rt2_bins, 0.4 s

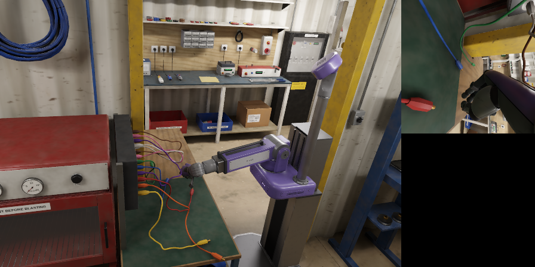R 540 -106 94, -44 -47 -76, 72 -70 1, 2, tips 15 39 122, 23 57 122, 6 57 123, -9 31 79, -19 32 71. Base. Camera 967 1343 1157, -28 -85 -45, -96 28 8

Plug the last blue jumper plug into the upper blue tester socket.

0 192 91 100 132 101 184 249 128 128 128 128 128 128 128 128 128 128 128 128 128 128 128 128 128 128
